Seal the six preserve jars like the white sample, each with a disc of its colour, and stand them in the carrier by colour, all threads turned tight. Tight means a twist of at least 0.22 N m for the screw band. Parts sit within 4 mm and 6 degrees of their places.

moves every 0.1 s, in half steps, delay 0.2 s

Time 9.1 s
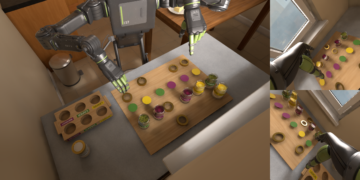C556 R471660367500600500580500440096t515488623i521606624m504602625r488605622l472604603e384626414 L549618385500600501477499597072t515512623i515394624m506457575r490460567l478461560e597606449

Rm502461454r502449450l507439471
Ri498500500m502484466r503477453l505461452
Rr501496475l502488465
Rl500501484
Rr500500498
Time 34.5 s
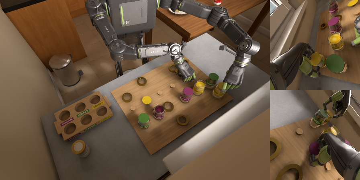C556 R566698400500600500579500438026t516518609i516574607m507544571r490540563l479539557e469644407 L609681371500600500547500588037t515489613i515417615m506457571r490458561l479461556e610637464

Rt500503498i500497500m500500497l500500498 Lr500500502l500500502
Rm500500497r500501498l500501498 Lr500500502
Lr500500502
R499492501t500501500i500499500m500501500l501500500 L497490503
R499482501t500499500i500501500m500500501r500499501l500499501 L497474503r500501501l500500501
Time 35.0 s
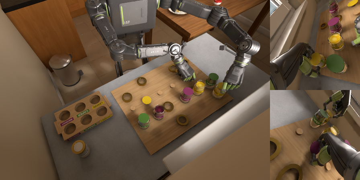C556 R566698400500600500579500438023t516520606i517572607m507544566r491541559l479541553e469644407 L609681371500600500547500588037t515489614i515417615m506457574r490459564l479461559e610637464

R497464503t499497501i500504500 L494462514r500501501
R496446501t499494503i499506501 L488458534
R496446501t499493506i499508507m500500502r500500502l500500502 L483462560500498500500
R497460503m500500505r500500503l500499502 L476472583
R497476503i499504504m500500506r499501503l501499503 L475486581
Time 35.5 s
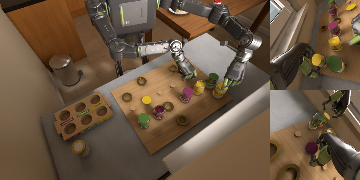C556 R566689399500600500579500438030t515515609i516577608m507544567r491540560l479540554e469639406 L608673376500600500547500588037t515489614i515417615m506457574r490460566l478461560e614634472

Rt500499501r499501503 L481496559
Rt500499501m500500503r500500502l500500502 L488502531
Rr500500502l500500502
Rr500500502
R499498501 L497498503
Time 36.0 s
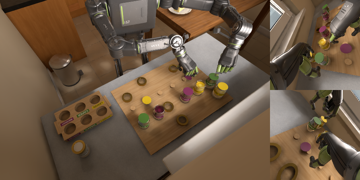C556 R566685400500600500579500438037t515511613i515583614m507544574r490540564l479539558e469638406 L604671391500600500546500589037t515489614i515417615m506457574r490460566l478461560e618633485

hold
L498496504500498500500
hold
hold
R492486500 L497498500
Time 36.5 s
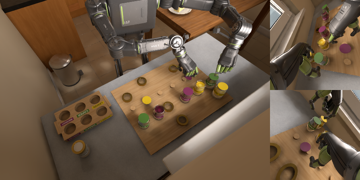C556 R566685400500600500579500438037t515511613i515583614m507544574r490540566l479539559e469638406 L604671391500600500545500589037t515489614i515417615m506457574r490460566l478461560e618633485

R479472498 L496496501
R452458490e460474478 L483490505500504500500e500494500
R425452485e433462467 L464488512500508500500e500492503
R403454482500498500500e412466468 L430500522499518499500e503498509
R393458480e403480473 L399518530499526499500
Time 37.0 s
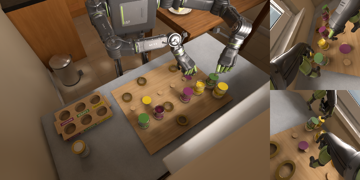C556 R559679398500600500579500438037t515511613i515583614m507544574r490540566l479539559e460633401 L602670392499600500547500588037t515489614i515417615m506457574r490460566l478461560e618632486

R396466480e406488482 L386534534500534500500
R407476480e413492489 L384544535501540501500
R432488487e438496495 L387550535501538501500
R458498493e463500499 L397548531500530500500
R480500499500498500500 L429538523500520500500
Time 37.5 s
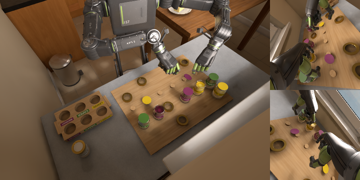C556 R533670392500600500579500439037t515511613i515583614m507544574r490540566l479539559e436629397 L574679400500600500571500570037t515489614i515417615m506457574r490460566l478461560e617636484

R493500501 L456524514500510500500
L479512506500504500500
hold
L499498501
hold
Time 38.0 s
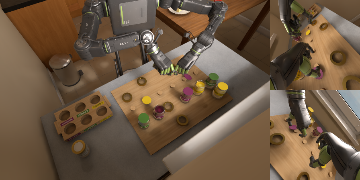C556 R530671391500600500580500440037t515511613i515583614m507544574r490540566l479539559e433629397 L560686404500600500580500560037t515489614i515417615m506457574r490460566l478461560e616638481

hold
L500496497500508500500
L503494492500518500500
L506496486500530500500
L510502482500544500500
L512510478500558500500
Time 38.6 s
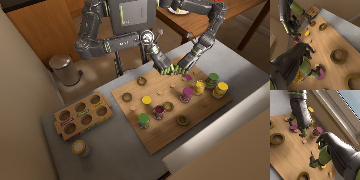C556 R530670391500600500580500440037t515511613i515583614m507544574r490540566l479539559e433629397 L561686402500600500585500552037t515489614i515417615m506457574r490460566l478461560e615639478

L513514476499566499500
L512516478499564499500
L509516480500554500500
L506522486500538500500
L503528494499520499500
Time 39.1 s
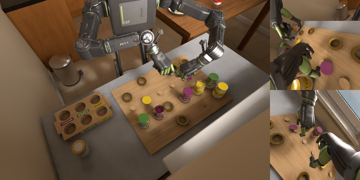C556 R530671391500600500580500440037t515511613i515583614m507544574r490540566l479539559e433629397 L564690396499600500600501500037t515489614i515417615m506457574r490460566l478461560e607644462

L500530500
L500528500499502499500
L499518501
L497510503
L497502506
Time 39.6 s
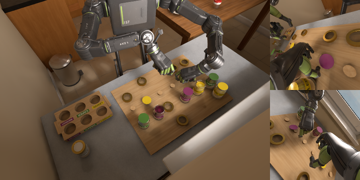C556 R530670391500600500580500440037t515511613i515583614m507544574r490540566l479539559e433629397 L565698394500600500599500486037t515489614i515417615m506457574r490460566l478461560e604647459

L497498508
L497496514
L497496520e511494512
L497498523
L495498524
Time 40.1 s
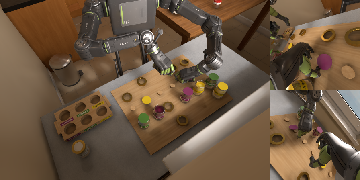C556 R530671391500600500580500440037t515511613i515583614m507544574r490540566l479539559e433630397 L565699397500600500599500486037t515489614i515417615m506457574r490460566l478461560e606646462

L495498524
L495498521
L495498521
L495498518
L497498514
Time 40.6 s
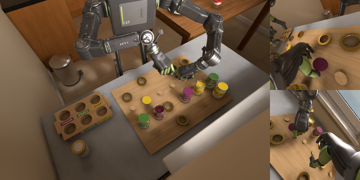C556 R530670391500600500580500440037t515511613i515583614m507544574r490540566l479539559e433630397 L564699402500600499599500486037t515489614i515417615m506457574r490460566l478461560e609646466

L497494508t500498497i500503497
L497482506t500497500i500504500m500500499l501500499
L501466504t500499497i500501497m500499500l501500500
L518450513t500498500i501502500l500500499
L532444525t500500499i500499500m500500501l500499500
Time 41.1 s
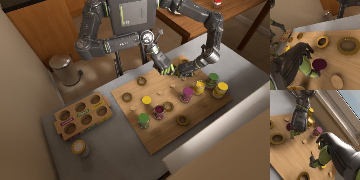C556 R530671391500600500580500440037t515511613i515583614m507544574r490540566l479539559e433630397 L564697405500600500599500486034t515487612i515420613m506457574r490460566l479461560e610645468

L535456528t500500499i500499499
L526474522t500501499
L514488512
hold
hold
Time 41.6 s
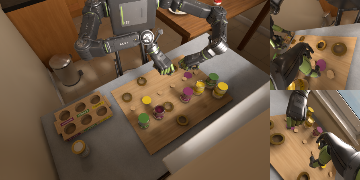C556 R530670391500600500580500440037t515511613i515583614m507544574r490540566l479539559e433630397 L572686410500600499599500486034t515487610i515419611m506456574r490460566l479460559e614641474

hold
hold
L501502499500508500500
L504508493500520500500
L505520487501534499500e481502457
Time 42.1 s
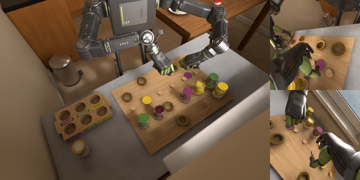C556 R530671391500600500580500440037t515511613i515583614m507544574r490540566l479539559e433630397 L572686410500600500599500485035t515487610i515419611m506456574r490460566l479460559e613641474

L505530485501544499500
L503534489499536499500
L502538496499524499500
L500536500
L500530500
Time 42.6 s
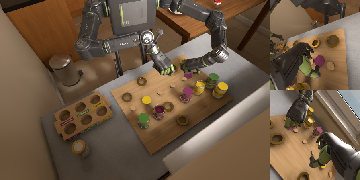C556 R530671391500600500580500440037t515511613i515583614m507544574r490540566l479539559e433630397 L574694407500600500590500456035t515487610i515419611m506456574r490460566l479460559e608644464

L499518501500500500500
L497508500t501495496i501505496
L497504500
Li501505498
Lt500501500i500499500
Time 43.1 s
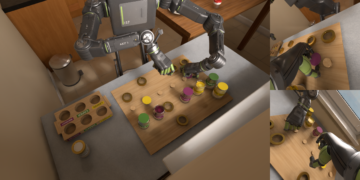C556 R530671391500600500580500440037t515511613i515583614m507544574r490540566l479539559e433630397 L574701407500600500588500453030t515484608i516422609m506456574r490460566l479460559e607646463

Lt500499501i500502500m500500498r500500499l500500499
Lt500498500m500500497r500500497l500500497
Lt501495499i501505499m500500497
Lm500500497r500500497l501499498
L497500503m500500497r500500497l501499498
Lt500496499m500500497l501499498
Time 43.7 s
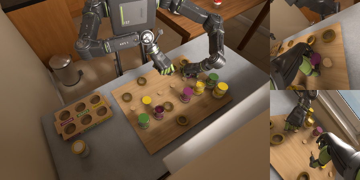C556 R530671391500600500580500440037t515511613i515583614m507544574r490540566l479539559e433630397 L574701407500600500588500453028t516483607i516423608m507456571r490460563l478460557e607646463

Lm500500497r500499497l500500498
R496496501 L499496501m500500497l500500498
R484488498 L497484503
R466480493 L494466497500496500500
R431478488 L481442480500484500500
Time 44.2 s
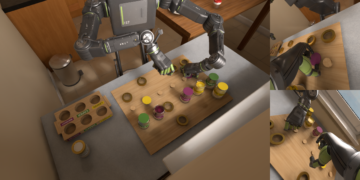C556 R529670391500600500580500440037t515511613i515583614m507544574r490540566l479539559e432629397 L574700407500600500588500453028t516483607i516423608m507456566r490459559l478459553e607646463

R399482480e399492513 L463428458499468499500
R376490474 L445428436499454499500
R369498472 L434438422500444500500
R371506474 L430452415500436500500
R375504475 L430456412499430501500
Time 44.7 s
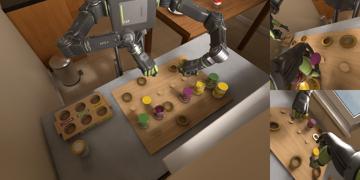C556 R501667385501600500580499440037t515511613i515583614m507544574r490540566l479539559e405629402 L563683393500600501599500485028t516483607i516423608m507456566r490459559l478459553e604640456

R378508475 L428460409499426501500
R389512478 L428468409499426499500e469478458
R418512484e442498546 L426472407499424499500e460470449
R454510492 L426476407497426500500
R480504497 L428482406497430500500
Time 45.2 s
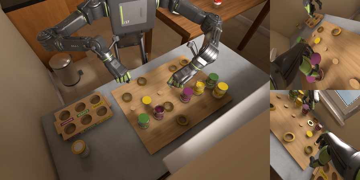C556 R471670378501600500580499440037t515511613i515583614m507544574r490540566l479539559e379630418 L544674367501600502585499552028t516483607i516423608m507456566r490459559l478459553e595635444

R496502501 L429490405497436500500
L432500410497446500500
L441508423497458500500
L459516448497472500500
L481520474496484498500
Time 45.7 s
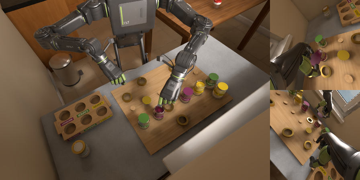C556 R468671377500600500580500440037t515511613i515583614m507544574r490540566l479539559e378630420 L525672342499600501546499589028t516483607i516423608m507456566r490459559l478459553e573630428

L496516493
L503504500499498499500
L503500503
hold
hold
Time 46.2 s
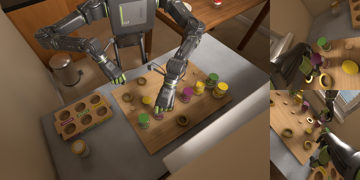C556 R468671377500600500580500440037t515511613i515583614m507544574r490540566l479539559e378630419 L522676338500600500539500592028t516483607i516423608m507456566r490459559l478459553e569631426

hold
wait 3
R503498503 L503498503
R506498503 L506498503
hold
hold
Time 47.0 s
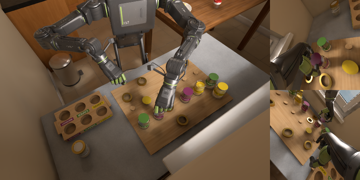C556 R469671377501600500580500440037t515511613i515583614m507544574r490540566l479539559e378630419 L522676338500600500539500592028t516483607i516423608m507456566r490459559l478459553e569631427

hold
L504506507
L505514509
L505518506
L503516503
L501512501
